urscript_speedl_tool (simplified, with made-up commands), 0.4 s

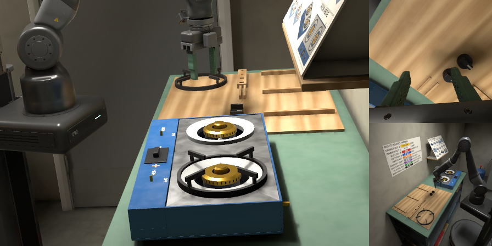R 17 451 1647, 0 100 -1, 76 1 65, 61. Base. Camera 1416, -3 34 94, 100 8 0

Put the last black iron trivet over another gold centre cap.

speedl(in_tool([0.190, 0.154, 0.007, -0.01, -0.01, 0.03]), a=5)
rq_move(114)
set_base([0.000, 0.000, 0.000])
